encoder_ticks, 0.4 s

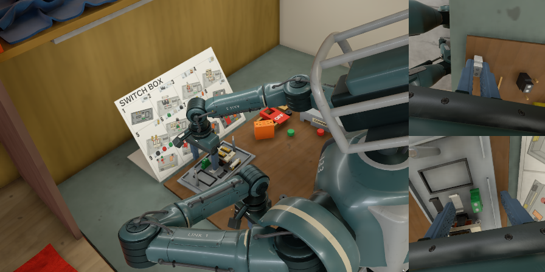R joints 87 -3 -103 41 -82 80 -51, 584 -5 40, -1 0 -100, 100 9 -1, 76. L joints 83 36 -101 135 75 -84 3, 276 99 35, 0 0 -100, 99 -12 0, 12. Torso joints 394. Base. Camera -182 577 957, 61 -47 -64, -68 -72 -12
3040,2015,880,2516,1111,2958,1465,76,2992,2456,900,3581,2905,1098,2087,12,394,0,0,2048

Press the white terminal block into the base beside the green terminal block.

3076,2033,894,2548,1122,2988,1470,76,3029,2441,948,3539,2980,1076,2059,8,394,0,0,2048
